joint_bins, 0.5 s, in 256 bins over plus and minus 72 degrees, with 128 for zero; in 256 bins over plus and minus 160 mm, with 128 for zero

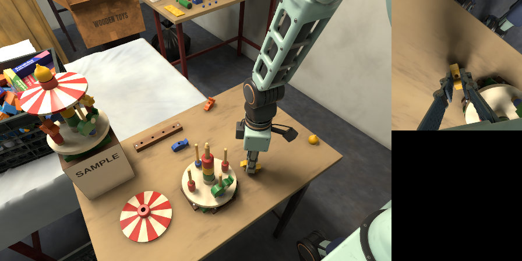R joints -10 32 -9 131 15 19 -62, 386 12 37, 0 0 -100, -76 65 0, 18. Torso joints 356. Base. Camera 105 330 656, 59 -31 -75, -53 -85 -7

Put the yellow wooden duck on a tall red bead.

104 108 106 124 126 154 177 14 128 128 128 128
